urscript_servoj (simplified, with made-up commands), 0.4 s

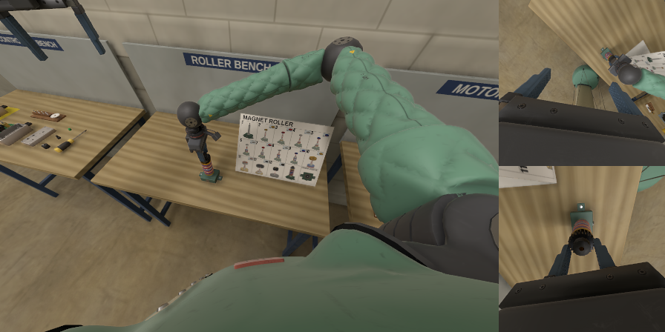R joints 91 27 -107 112 -97 74 -162, 656 23 180, 1 0 -100, -93 37 -1, 43. L joints 121 51 -99 110 -67 98 -121, 686 237 590, 0 0 -100, 0 -100 0, 110. Torso joints 848. Base. Head -18 53. Camera 137 -20 739, 57 -19 -80, -31 -95 0
right: servoj([1.5807, 0.4705, -1.8643, 1.9527, -1.6912, 1.2950, -2.8351])
right: rq_move(155)
left: servoj([2.1071, 0.8917, -1.7199, 1.9236, -1.1702, 1.7072, -2.1074])
left: rq_move(0)
set_torso([0.848])
set_base([0.000, 0.000, 0.0000])
set_head([-0.3112, 0.9194])

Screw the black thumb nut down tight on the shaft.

right: servoj([1.5804, 0.4685, -1.8635, 1.9501, -1.6888, 1.2970, -2.8324])
right: rq_move(243)
set_base([0.000, 0.000, 0.0002])
